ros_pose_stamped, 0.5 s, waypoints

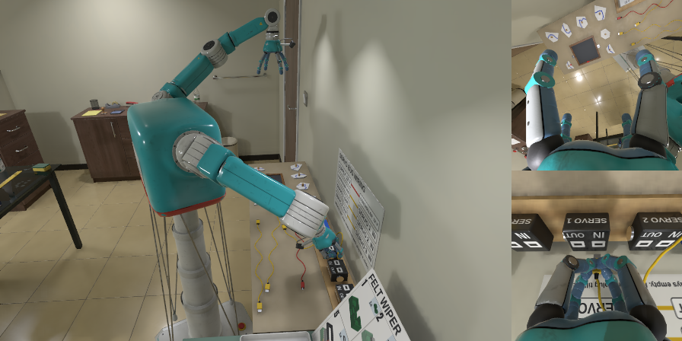R 436 -397 95, 48 -22 -85, 84 39 37, 8, tips 0 -4 119, 5 0 118, 0 17 124, -17 0 123. L 530 218 651, 0 0 -100, 0 -100 0, 126, tips 0 73 123, 73 0 123, 0 -73 123, -73 0 123. Base. Camera -162 -1034 868, 38 81 -45, 90 -44 -4
right_pose: {position: {x: 0.4358, y: -0.3969, z: 0.0945}, orientation: {x: 0.550, y: 0.789, z: 0.049, w: 0.270}}
right_gripper: {position: 0.0077}
right_thumb: {thumb_x: 0.0000, thumb_y: -0.0043, thumb_z: 0.1190}
right_index: {index_x: 0.0047, index_y: 0.0000, index_z: 0.1183}
right_middle: {middle_x: 0.0000, middle_y: 0.0167, middle_z: 0.1239}
right_ring: {ring_x: -0.0171, ring_y: 0.0000, ring_z: 0.1232}
left_pose: {position: {x: 0.5298, y: 0.2176, z: 0.6515}, orientation: {x: 1.000, y: 0.000, z: -0.001, w: 0.000}}
left_gripper: {position: 0.1261}
left_thumb: {thumb_x: 0.0000, thumb_y: 0.0727, thumb_z: 0.1231}
left_index: {index_x: 0.0728, index_y: 0.0000, index_z: 0.1231}
left_middle: {middle_x: 0.0000, middle_y: -0.0728, middle_z: 0.1231}
left_ring: {ring_x: -0.0728, ring_y: 0.0000, ring_z: 0.1231}
base: {forward: 0.0000, left: 0.0000, turn_left: 0.000}

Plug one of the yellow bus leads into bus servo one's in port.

right_pose: {position: {x: 0.4337, y: -0.3935, z: 0.0873}, orientation: {x: 0.543, y: 0.790, z: 0.037, w: 0.280}}
right_gripper: {position: 0.0000}
right_thumb: {thumb_x: 0.0000, thumb_y: 0.0144, thumb_z: 0.1032}
right_index: {index_x: -0.0216, index_y: 0.0000, index_z: 0.0949}
right_middle: {middle_x: 0.0000, middle_y: -0.0236, middle_z: 0.0903}
right_ring: {ring_x: 0.0219, ring_y: 0.0000, ring_z: 0.0908}
left_pose: {position: {x: 0.5297, y: 0.2174, z: 0.6516}, orientation: {x: 1.000, y: 0.000, z: 0.000, w: 0.000}}
base: {forward: 0.0000, left: 0.0000, turn_left: 0.001}
